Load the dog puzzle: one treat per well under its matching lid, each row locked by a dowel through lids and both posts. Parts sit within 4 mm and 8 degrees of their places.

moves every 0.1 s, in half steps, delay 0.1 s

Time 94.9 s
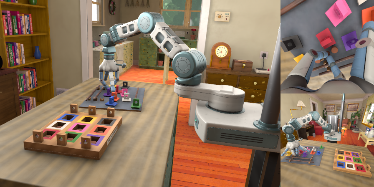C517 R459588572500600500405500470001t500490658i624500638m500510659r376500638e512498529

Ri495500505r505500504
Ri494500505r506500505
Ri495500504m500495497r506500505
R500498500i496500503r507500505
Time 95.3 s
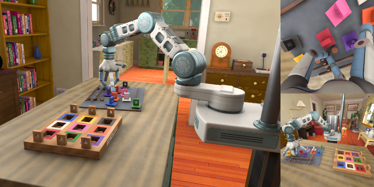C517 R459588572500600500405500470001t500489657i618500643m500509657r382500643e512498529

R500484500i494500504r507500505
R499466497i494500505r506500504
R496444484500498500500i494500504r505500503
R493430465500494500500
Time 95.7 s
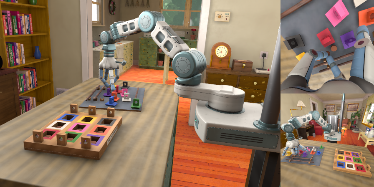C517 R458581571500600501405500469000t500489657i612500648m500509657r389500648e513496528

R487434436500492500500i499500500
R481448414498490499500i499500501r501500501
R476468400498488499500
R477484395500486500500
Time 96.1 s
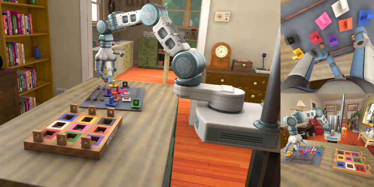C517 R455570554500600500407500462000t500490657i610500649m500509657r391500649e514489517

R478494393500486500500
R476498392500486500500i501500499
R475500394498486499500e490492438
R475500394498486499500
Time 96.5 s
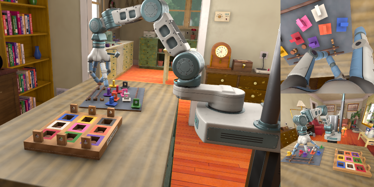C517 R449569532500600500412500453000t500490657i610500649m500509657r391500650e513485503

R476500392500488500500i499500500
R477500395500488500500
R477500395498486499500
R476500392498486499500
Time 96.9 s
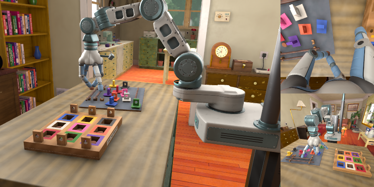C517 R444569509500600500417500445000t500490657i609500649m500509657r391500650e512485492

R476500392500486500500
R478500393500486500500
R477500395499488502500
R475500394499486502500
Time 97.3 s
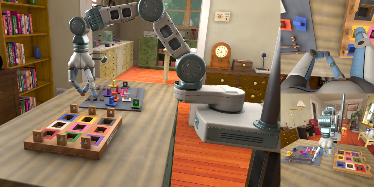C517 R439569486500600500422500437000t500490657i609500649m500509657r391500650e509486481

R477506395500486500500
R477514398500488500500
R481530414500490500500
R487542436499492502500
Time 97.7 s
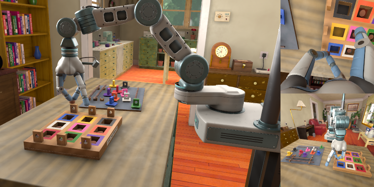C517 R435571467500600500428500431000t500490657i609500649m500509657r391500650e505489473

R493544465
R497536489500498500500
R500520500
hold
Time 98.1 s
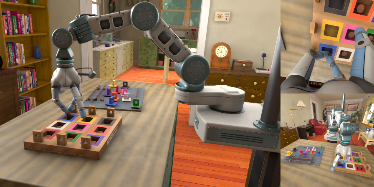C517 R433580460500600501430501429000t500490657i609500649m500509657r391500650e502493468

hold
hold
R499516502
R499530502
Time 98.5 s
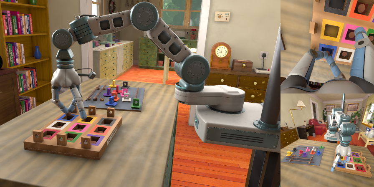C517 R433581460500600500430500428000t500490657i609500649m500509657r391500650e501494468

R499534502
R500530500m500496498
R500518500t500502499i504500498m500498499r496500497
R500506500t500499500i510500493m500501500r490500493
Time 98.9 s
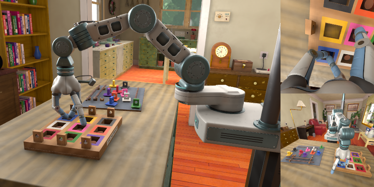C517 R433587460500600500430500428000t500490657i610500649m500509657r390500649e500495468

Rt500498500i514500490m500504501r487500490
Ri511500491r489500491
Rr493500494
hold
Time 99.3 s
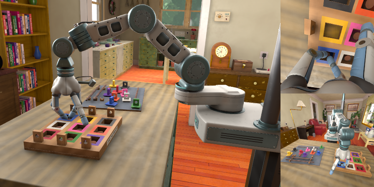C517 R433587460500600500430500428005t500488657i623500639m500512657r378500639e500495468

R500498500
R500484500
R502466501t500496500m500504500
R503448507
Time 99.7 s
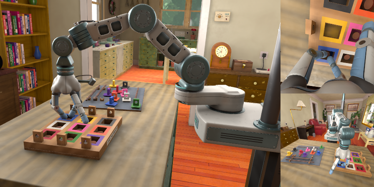C517 R433584460500600500430500428007t500487657i624500638m500513658r376500638e501494468

R504440516498502499500
R508448545498506499500
R513464575500508500500
R518482595500510500500
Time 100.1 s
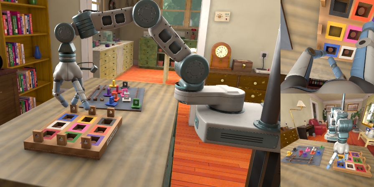C517 R435573469500600500428500431013t500484657i624500638m500516658r376500638e505489473

R520494603500510500500
R521498606500510500500
R521500608500512500500
R521500608500512500500
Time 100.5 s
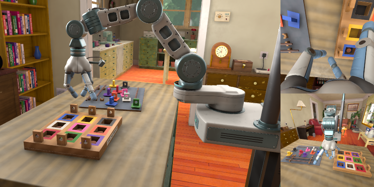C517 R439572492499600500422499437013t500484657i624500638m500516658r376500638e509486485

R520500607501510498500
R521500606501510498500
R521500606500512500500
R521500608500512500500e506506548
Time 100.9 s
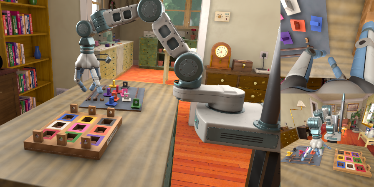C517 R444572514500600500418500443013t500484657i624500638m500516658r376500638e511486496

R520500607500510500500
R519500605500510500500
R520500607500512500500
R521500608500512500500
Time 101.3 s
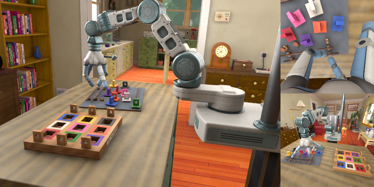C517 R448572537500600499413499450013t500484657i624500638m500516658r376500638e511488508

R521500606502512501500
R521500606502510501500
R520500607500510500500
R520502607500512500500
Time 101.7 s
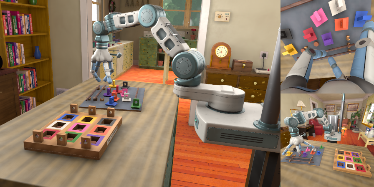C517 R453572560500600499410499457013t500484657i624500638m500516658r376500638e512493521

R520504603500512500500
R519514593502510501500
R515528576502508501500
R509532547
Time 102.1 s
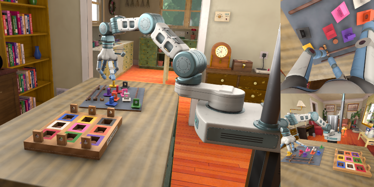C517 R457575580500600499407499464013t500484657i624500638m500516658r376500638e512502535

R503530523
R500518507
hold
hold
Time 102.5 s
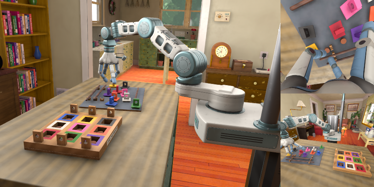C517 R457580583499600500407499465013t500484657i624500638m500516658r376500638e512504537

hold
R499516497
R499534497
R501540498
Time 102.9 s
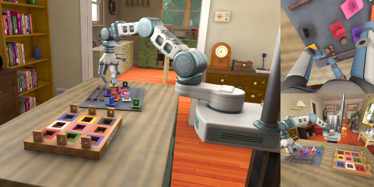C517 R457582583499600500406499465013t500484657i624500638m500516658r376500638e512504537

R500534500
R500520500
hold
hold
